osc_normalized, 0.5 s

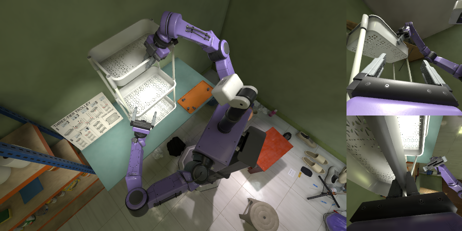R 492 -21 725, 45 34 -83, -89 23 -39, 15. L 441 126 531, 4 -65 76, -90 -35 -26, 94. Base. Camera 108 363 1259, 24 -36 -90, -86 -51 -2

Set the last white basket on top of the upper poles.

[-0.001, 0.002, -0.032, 0.000, 0.000, 0.000, 1.00, 0.000, 0.000, 0.000, 0.000, 0.000, 0.000, -1.00, 0.000, 0.000, 0.000]
